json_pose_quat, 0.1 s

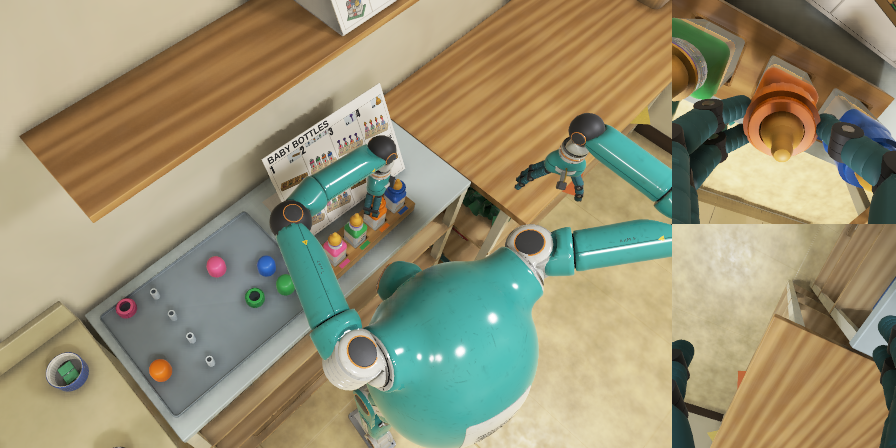R 150 -429 281, 0 0 -100, 75 66 0, 126, tips 0 -75 146, 12 74 147, -12 74 147. L 411 -95 134, -2 -2 -100, 62 -79 0, 43, tips 0 30 145, 12 -30 146, -12 -30 146. Base. Camera -221 445 1453, 41 -27 -87, -52 -85 2
{"right": {"position": [0.150, -0.429, 0.281], "rotation": [0.003, 0.412, 0.911, -0.001], "gripper": 0.126, "thumb": [0.000, -0.075, 0.146], "index": [0.012, 0.074, 0.147], "middle": [-0.012, 0.074, 0.147]}, "left": {"position": [0.411, -0.095, 0.134], "rotation": [0.006, 0.945, 0.326, -0.012], "gripper": 0.043, "thumb": [0.000, 0.030, 0.145], "index": [0.012, -0.030, 0.146], "middle": [-0.012, -0.030, 0.146]}, "base": [0.000, 0.000, 0.000]}

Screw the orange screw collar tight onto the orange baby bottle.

{"right": {"position": [0.151, -0.429, 0.281]}, "left": {"position": [0.411, -0.095, 0.131], "rotation": [0.011, 0.997, 0.074, -0.011], "gripper": 0.028, "thumb": [0.000, 0.004, 0.135], "index": [0.012, -0.007, 0.140], "middle": [-0.012, -0.009, 0.140]}}
